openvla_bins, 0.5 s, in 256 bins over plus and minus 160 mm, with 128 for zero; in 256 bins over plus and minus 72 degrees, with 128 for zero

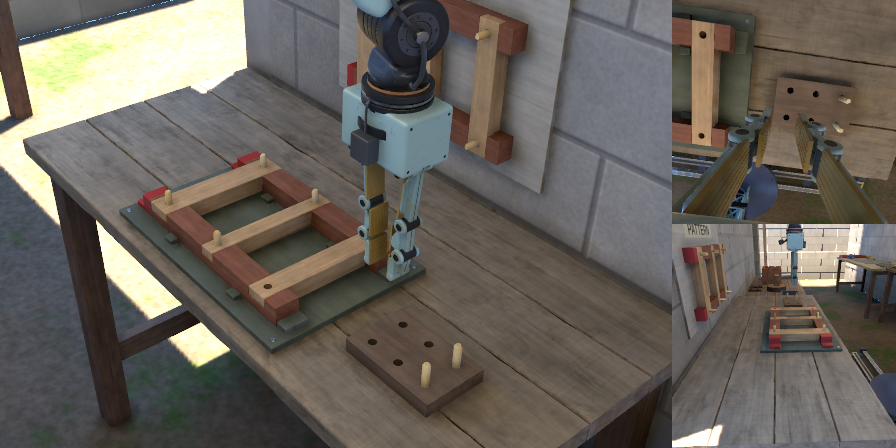R 70 41 1221, -2 82 58, 63 46 -63, 34. Camera 1693, 0 -82 -57

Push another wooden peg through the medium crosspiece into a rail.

192 184 111 128 128 128 49
